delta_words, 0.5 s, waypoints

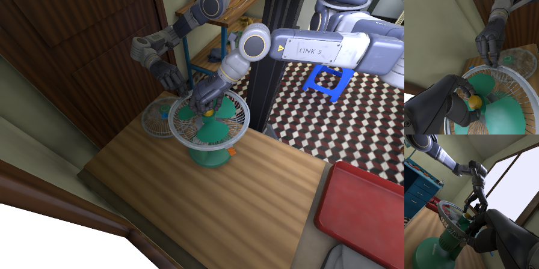R -107 457 504, 42 76 -49, 50 -65 -57, 0, tips 15 41 124, 24 55 126, 7 55 125, -10 42 59, -22 41 54. L -16 436 403, 0 100 -1, 100 0 10, 34, tips 16 -22 124, 23 -71 125, 6 -72 125, -10 -40 64, -22 -39 59. Base. Camera 686, -6 82 57, 100 8 0

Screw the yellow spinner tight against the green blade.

R right 1 down 5 tipaway 0t502507498i498493497m499493497r500499501l501499501 L left 1 down 1 away 1 ccw 53 open 1t500500500i500500500m500500500r500500502l500500501
